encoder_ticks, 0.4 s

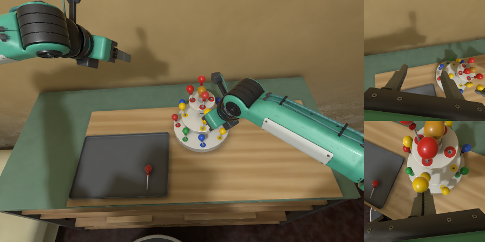R joints 100 40 -100 105 95 -60 11, 610 -96 199, 19 36 -91, 81 -59 -6, 2. L joints 121 46 -96 114 78 -80 69, 617 188 406, 65 -1 -76, -2 -100 0, 70. Torso joints 613. Base. Camera 246 -153 763, 51 22 -83, 31 -95 -7
3188,2503,906,3240,3134,1360,2171,2,3420,2573,952,3345,2936,1139,2828,70,613,0,0,2048

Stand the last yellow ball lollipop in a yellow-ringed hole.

3080,2563,984,3123,3251,1472,1825,0,3421,2572,953,3343,2938,1138,2826,70,611,0,0,2048
